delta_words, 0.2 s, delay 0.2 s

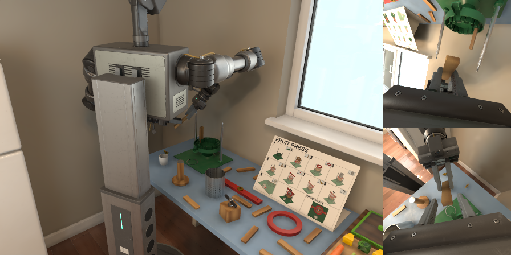R -14 602 1573, -61 79 -10, -16 0 99, 48. L -64 633 1565, 96 21 16, -16 0 99, 23. Base. Camera 1667, 0 40 92, 100 -1 0

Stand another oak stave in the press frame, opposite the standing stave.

R right 1 tipaway 0 close 43 L right 0 close 22 B500500500
